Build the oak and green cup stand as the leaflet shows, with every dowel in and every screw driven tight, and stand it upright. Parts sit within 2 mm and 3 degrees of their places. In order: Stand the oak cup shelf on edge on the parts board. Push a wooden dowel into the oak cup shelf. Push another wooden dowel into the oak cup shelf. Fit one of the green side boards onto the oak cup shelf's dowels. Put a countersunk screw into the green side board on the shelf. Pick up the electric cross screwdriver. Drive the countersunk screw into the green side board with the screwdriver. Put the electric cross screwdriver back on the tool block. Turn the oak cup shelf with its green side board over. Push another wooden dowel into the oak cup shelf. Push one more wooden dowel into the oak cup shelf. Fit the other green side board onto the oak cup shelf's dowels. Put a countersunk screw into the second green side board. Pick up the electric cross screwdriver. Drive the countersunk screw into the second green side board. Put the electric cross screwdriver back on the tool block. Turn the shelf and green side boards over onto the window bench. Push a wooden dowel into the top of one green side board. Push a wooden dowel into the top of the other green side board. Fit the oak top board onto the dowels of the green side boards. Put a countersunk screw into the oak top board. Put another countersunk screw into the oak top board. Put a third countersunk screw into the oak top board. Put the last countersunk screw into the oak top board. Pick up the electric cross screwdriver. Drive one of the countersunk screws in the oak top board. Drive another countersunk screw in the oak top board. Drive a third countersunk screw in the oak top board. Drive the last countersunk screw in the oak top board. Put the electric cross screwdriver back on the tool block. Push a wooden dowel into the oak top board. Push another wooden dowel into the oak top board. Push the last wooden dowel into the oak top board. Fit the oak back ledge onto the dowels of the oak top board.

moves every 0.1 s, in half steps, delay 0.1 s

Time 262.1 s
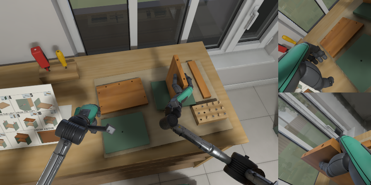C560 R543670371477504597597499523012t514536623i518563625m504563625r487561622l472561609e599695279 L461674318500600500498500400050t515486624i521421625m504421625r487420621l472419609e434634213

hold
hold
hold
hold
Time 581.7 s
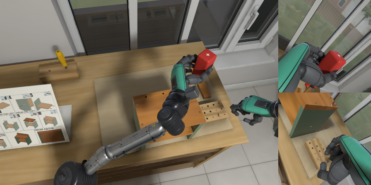C560 R600672323500600500425500567009t517529606i518565608m507543574r490541566l479539559e651647235 L552618343584518551550512414035t526478624i521427626m504430625r487433622l473436609e456653265

hold
L508530505
L508530505
L509530504
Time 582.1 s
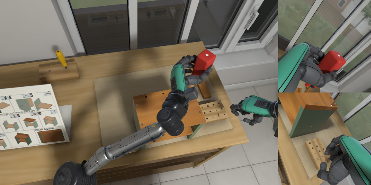C560 R600672323500600500425500567009t517529606i518565608m507543574r490541566l479539559e651647235 L551619343584518551550512414034t526478624i520427626m504430625r487433622l473436609e455653265

hold
L508530505
L508530505
L508530505
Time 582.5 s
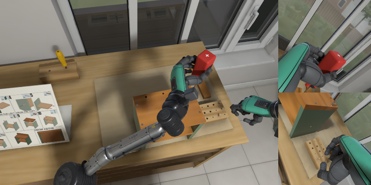C560 R600672323500600500425500567009t517529606i518565608m507543574r490541566l479539559e651647235 L552619343584518551550512414034t526478624i520427626m504430625r487433622l473436609e455653265

hold
L508530505
L508530505
L508532505
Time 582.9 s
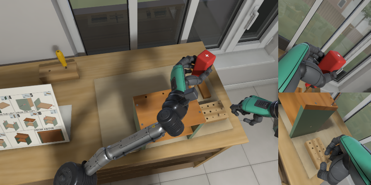C560 R600672323500600500425500567009t517529606i518565608m507543574r490541566l479539559e651647235 L552619343584518551550512414034t526478624i520427626m504430625r487433622l473436609e455653265

hold
hold
hold
L509532504
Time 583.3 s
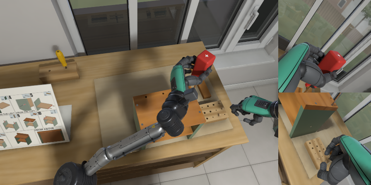C560 R600672323500600500425500567009t517529606i518565608m507543574r490541566l479539559e651647235 L551619343584518551550512414034t526478624i520427626m504430625r487433621l473436609e455654265

hold
hold
L508532505
hold
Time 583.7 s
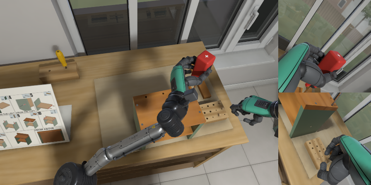C560 R600672323500600500425500567009t517529606i518565608m507543574r490541566l479539559e651647235 L551620343584518552550512414034t526478624i520427626m504430625r487433621l473436609e455654265

hold
L508532505
hold
hold
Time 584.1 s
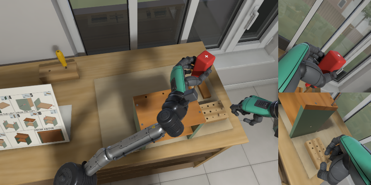C560 R600672323500600500425500567009t517529606i518565608m507543574r490541566l479539559e651647235 L551620343584518552550512414034t527478624i520427626m504430625r487433621l473436609e455654265

L510532507
hold
L509532504
L509532504e495500497
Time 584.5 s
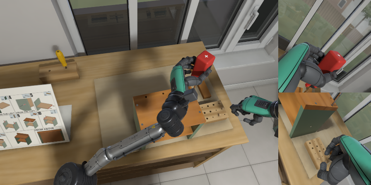C560 R600672323500600500425500567009t517529606i518565608m507543574r490541566l479539559e651647235 L551620343584518552550512414034t527478624i520427626m504430625r487433621l473436609e455654265

hold
L508534505
hold
hold
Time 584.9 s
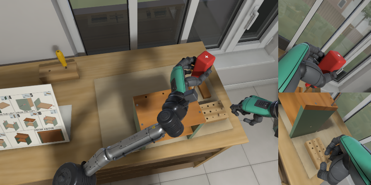C560 R600672323500600500425500567009t517529606i518565608m507543574r490541566l479539559e651647235 L551620343584518552550512414034t527478624i520427626m504430625r487433621l473436609e455653264

L510534507
hold
hold
hold
